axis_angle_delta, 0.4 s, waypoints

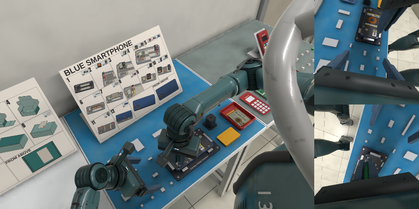R 346 -82 884, 0 0 -100, 94 34 0, 12. L 403 9 867, -16 -62 -76, -97 26 0, 100. Base. Camera 151 191 1525, 46 -48 -75, -77 -64 -7

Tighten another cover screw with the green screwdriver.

right position: 0.0 0.0 0.6; rotation: 0.00 0.00 1.00 7.0; gripper: 0.0
left position: 0.0 0.0 0.0; rotation: 0.16 0.99 0.00 0.1
base: 0.0 0.0 0.0
